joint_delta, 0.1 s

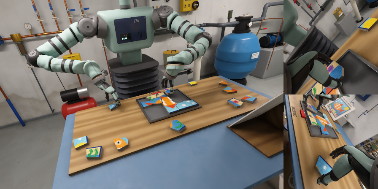R joints 16 72 -49 139 40 -61 63, 315 -211 48, 0 0 -100, 86 51 0, 70, tips 13 -2 104, 18 80 105, 4 81 105. L joints 60 34 -68 91 140 -122 -70, 346 98 51, 0 0 -100, 100 1 0, 54, tips 13 -4 104, 18 -71 106, 3 -72 105. Torso joints 280. Base. Camera 999 -242 434, -85 24 -48, 33 94 -10

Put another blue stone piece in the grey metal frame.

R491500503499489501505501t500500500i500500500m500500500 L498497501499496501498486t500494500i500502500m500503500 B500500500
